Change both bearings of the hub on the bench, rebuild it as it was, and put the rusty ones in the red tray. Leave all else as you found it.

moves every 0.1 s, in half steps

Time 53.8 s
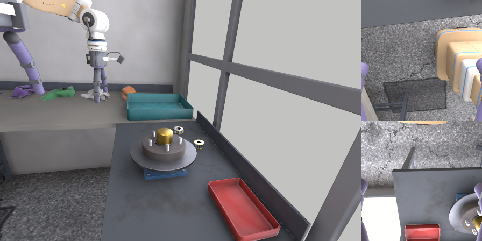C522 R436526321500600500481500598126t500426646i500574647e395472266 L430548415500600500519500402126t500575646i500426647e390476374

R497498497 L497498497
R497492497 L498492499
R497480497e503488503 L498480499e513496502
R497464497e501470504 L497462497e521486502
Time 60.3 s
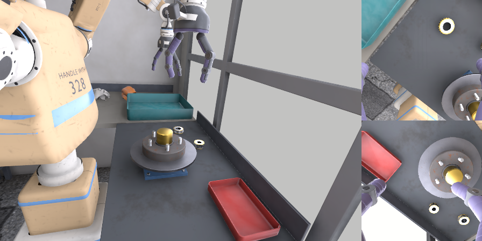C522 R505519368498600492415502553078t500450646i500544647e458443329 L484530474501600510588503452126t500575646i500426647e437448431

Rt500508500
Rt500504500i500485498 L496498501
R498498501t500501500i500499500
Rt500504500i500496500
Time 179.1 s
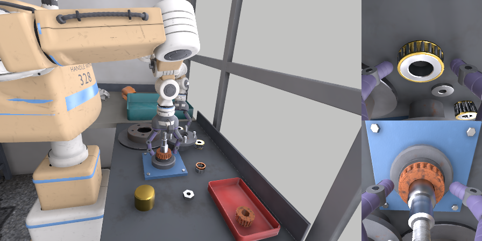C522 R491593395500600500403500475065t500459646i500541647e495496349 L504603470502594466600500505068t500541646i500457647e454511503

Rt500505500i500495500 Lt500495500
Rt500505500i500495500 Lt500495500i500505500
Rt500505500i500495500 Lt500495500i500505500
Rt500505500i500495500 Lt500495500i500505500
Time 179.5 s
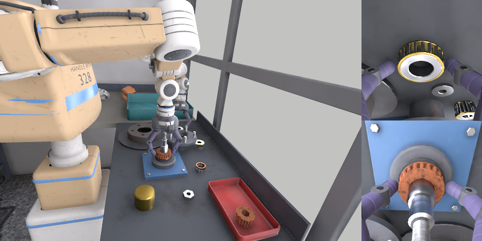C522 R491593395500600500403500475055t500464646i500536647e495496349 L504603470502594466600500505059t500536646i500460647e454511503

Rt500500499i500495500 Lt500495500i500505500
Rt500506499i500491498 Lt500495500i500505500
Rt500519495i500472492 Lt500501500i500505500
Rt500532489i500458482 Li500505500
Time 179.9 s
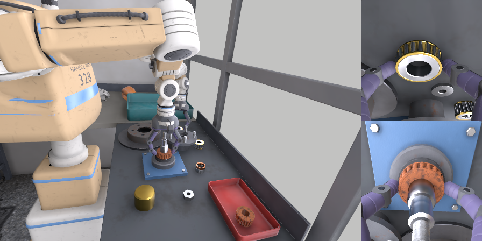C522 R491593395500600500403500475051t500466646i500533646e495496349 L504603470502594466600500505053t500532646i500462647e454511503

R497496497t500534487i500455479 Lt500493498i500510498
R497492497t500534487i500454478 L498494499t500479494i500529492
R497484497i500454479 L498486499t500468488i500543483
R497468497 L497472497t500467487i500546480
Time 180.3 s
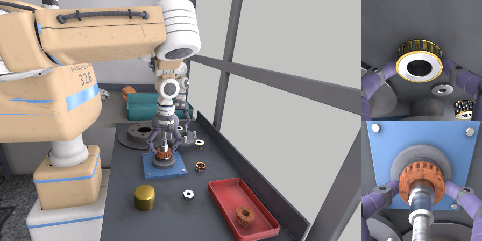C522 R491591395500600500403500475049t500467645i500532646e495495349 L505602470502594466600500505048t500529645i500465646e453511504

R497452497 L496458493500498500500t500467486i500547479
R497438497 L496442485500496500500t500468487
R497432497e489450491 L494430473500492500500
R497428497e487450491 L490420457500490500500
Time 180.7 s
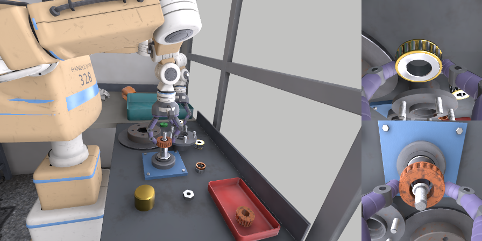C522 R491579395500600500403500475048t500467645i500532646e494487347 L504591466503594466600500509047t500529645i500465646e452504506

R498428499 L487418441500488500500
R499426498 L486426423500486500500
R505434494500504500500e483454490 L482442411499484502500
R534460475500514500500e489464476 L481452399498484501500
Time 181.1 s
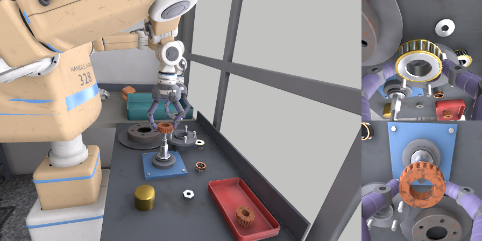C522 R492565395500600500403500477048t500467645i500532646e491477344 L501577450507594466598500520047t500529645i500465646e452498505

R566492454500522500500e503490462 L481462399500486500500e521484456
R586516439500528500500e514516456 L482468395500486500500e527484448
R591532434500532500500e519530459 L482468395499486502500e527486442
R590542436500534500500e520538467 L480466395498486501500e525488436
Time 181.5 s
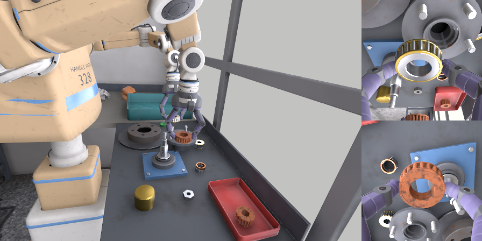C522 R510570383499600500400499497048t500467645i500532646e493478336 L498571429510594467595500530047t500529645i500465646e457494495

R585544440499532498500e519546474 L479466398500484500500e523486431
R583546440499532498500 L478472396500484500500e523488422
R581546443499530498500 L481476399498486501500e519490422
R583548442499532498500 L482482401498486501500
